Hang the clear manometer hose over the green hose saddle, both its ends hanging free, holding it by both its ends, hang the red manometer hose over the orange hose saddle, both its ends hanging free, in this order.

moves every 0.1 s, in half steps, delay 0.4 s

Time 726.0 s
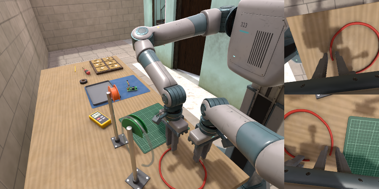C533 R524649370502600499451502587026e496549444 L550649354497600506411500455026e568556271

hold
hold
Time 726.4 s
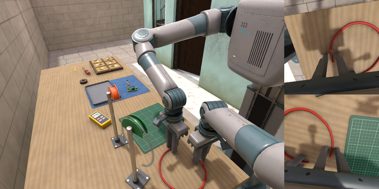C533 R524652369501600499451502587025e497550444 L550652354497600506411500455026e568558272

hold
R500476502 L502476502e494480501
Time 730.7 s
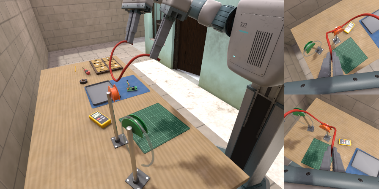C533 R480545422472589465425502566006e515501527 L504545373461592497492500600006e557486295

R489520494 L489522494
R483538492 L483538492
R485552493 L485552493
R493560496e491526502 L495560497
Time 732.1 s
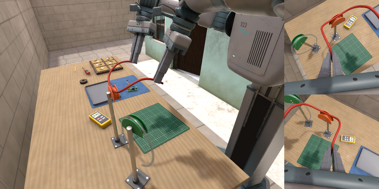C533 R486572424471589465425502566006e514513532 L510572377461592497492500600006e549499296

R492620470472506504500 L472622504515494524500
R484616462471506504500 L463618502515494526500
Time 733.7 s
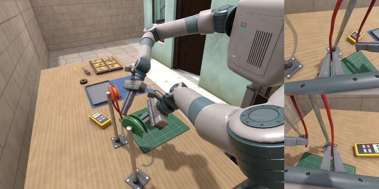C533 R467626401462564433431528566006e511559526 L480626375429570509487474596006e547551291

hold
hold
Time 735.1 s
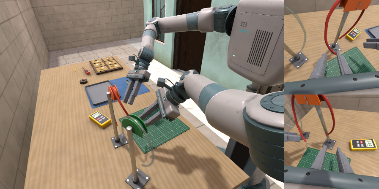C533 R474615412463569437432525568034e515550534 L493614373433574509486475596034e549542287

hold
L502498498
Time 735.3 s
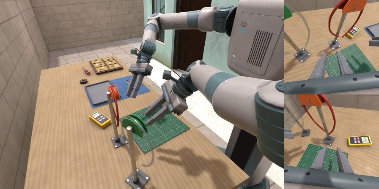C533 R477610418465572440432525569034e517544539 L499609373436577508485477596034e549536286

hold
hold
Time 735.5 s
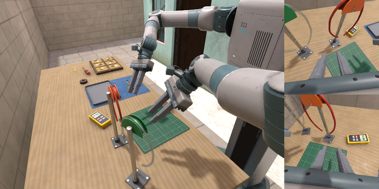C533 R479607421466574442433524570034e519539542 L502606372438578508484478596034e550532285

hold
hold
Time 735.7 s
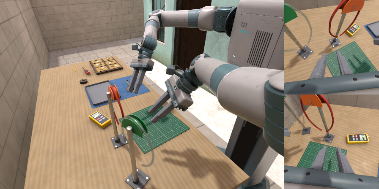C533 R479607421466574442433524570034e519539542 L502606372438578508484478596034e550532285

hold
hold
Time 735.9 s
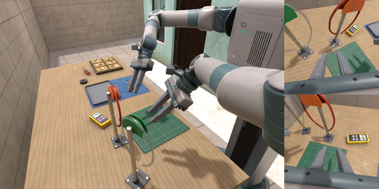C533 R479607421466574442433524570034e519539542 L502606372438578508484478596034e550532285

hold
hold
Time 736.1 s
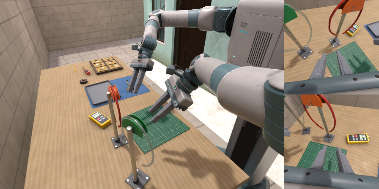C533 R479607421466574442433524570034e519539542 L502606372438578508484478596034e550532285

hold
hold
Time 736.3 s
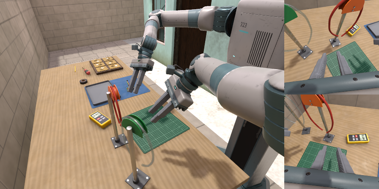C533 R479607421466574442433524570034e519539542 L502606372438578508484478596034e550532285

hold
hold
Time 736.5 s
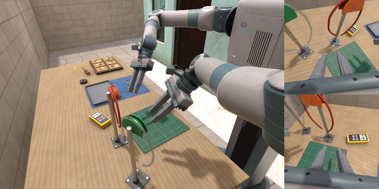C533 R479607421466574442433524570034e519539542 L502606372438578508484478596034e550532285

hold
hold
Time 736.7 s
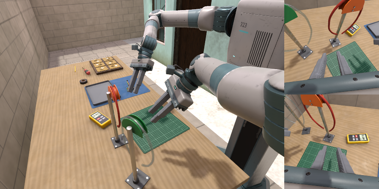C533 R479607421466574442433524570034e519539542 L502606372438578508484478596034e550532285

hold
hold
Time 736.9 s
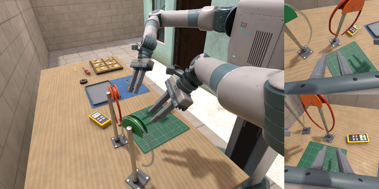C533 R479607421466574442433524570034e519539542 L502606372438578508484478596034e550532285

hold
hold
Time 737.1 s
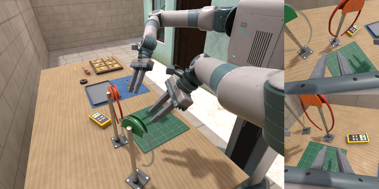C533 R479607421466574442433524570034e519539542 L502606372438578508484478596034e550532285

hold
hold
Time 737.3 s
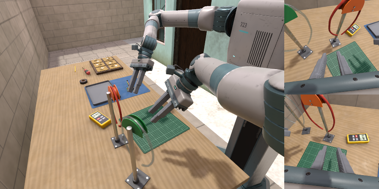C533 R479607421466574442433524570034e519539542 L502606372438578508484478596034e550532285

hold
hold
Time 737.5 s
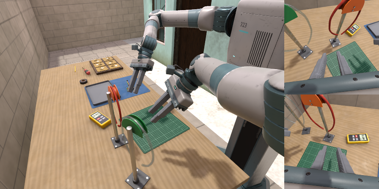C533 R479607421466574442433524570034e519539542 L502606372438578508484478596034e550532285

hold
hold
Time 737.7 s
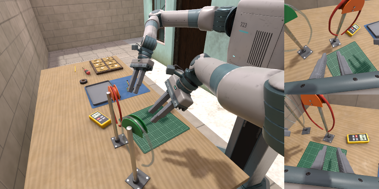C533 R479607421466574442433524570034e519539542 L502606372438578508484478596034e550532285

hold
hold
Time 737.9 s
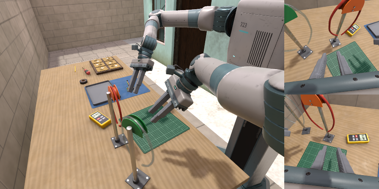C533 R479607421466574442433524570034e519539542 L502606372438578508484478596034e550532285

done
